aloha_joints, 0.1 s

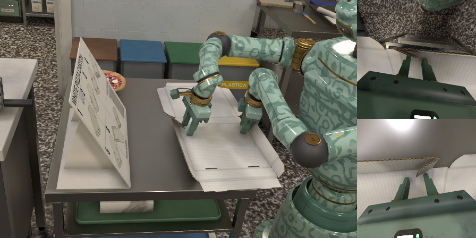R joints 105 32 -91 94 -143 120 20, 573 -185 870, 11 -22 -97, 0 -98 22, 37. L joints 91 -4 -80 100 -137 106 42, 378 -146 870, -2 -26 -96, 42 87 -25, 28. Torso joints 201. Base. Camera 1109 815 1578, -38 -77 -51, -92 39 10
[1.594, -0.070, -1.394, 1.748, -2.392, 1.857, 0.740, 0.26, 1.826, 0.551, -1.587, 1.636, -2.488, 2.096, 0.350, 0.33, 0.201, 0.000, 0.000, 0.000]

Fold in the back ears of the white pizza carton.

[1.595, -0.054, -1.408, 1.739, -2.350, 1.829, 0.628, 0.27, 1.817, 0.554, -1.594, 1.635, -2.473, 2.051, 0.275, 0.35, 0.200, 0.000, 0.000, 0.000]
